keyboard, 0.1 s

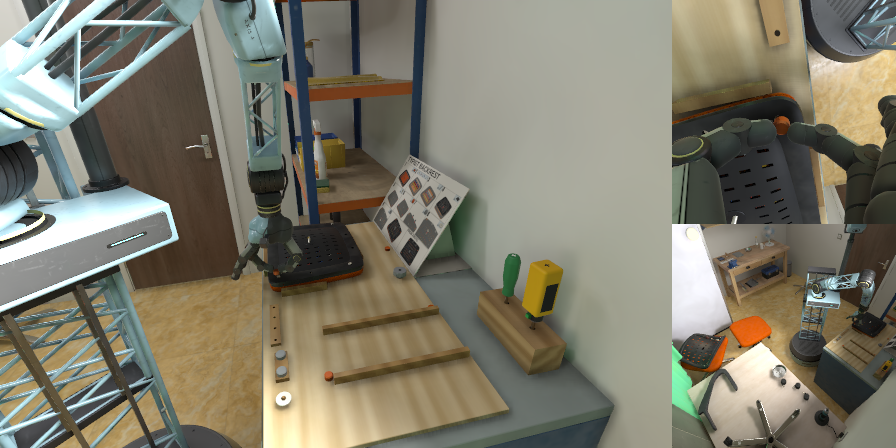R -198 512 799, -4 100 1, -100 -4 6, 10, tips 0 -20 158, 30 105 171, 0 14 160, -30 105 171. Base. Camera 588, -2 43 90, 100 5 0

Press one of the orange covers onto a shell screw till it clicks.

> d1 f2 w2 e1 x10 index 0 2 -1 ring 0 1 -1
